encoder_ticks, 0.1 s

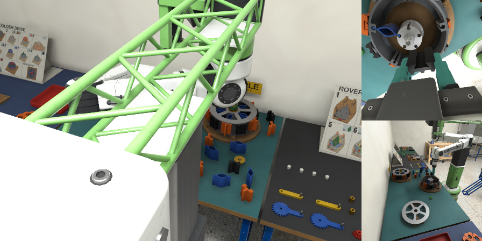R joints -127 91 109 122 -80 -73 29, 450 312 184, 0 0 -100, -42 -91 0, 45. Torso joints 537. Base. Camera -443 -203 984, 73 31 -60, 39 -92 0
603,3079,3293,3432,1137,1217,2378,45,537,0,0,2048

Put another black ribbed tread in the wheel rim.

553,3076,3316,3344,1127,1247,2577,33,537,0,0,2048
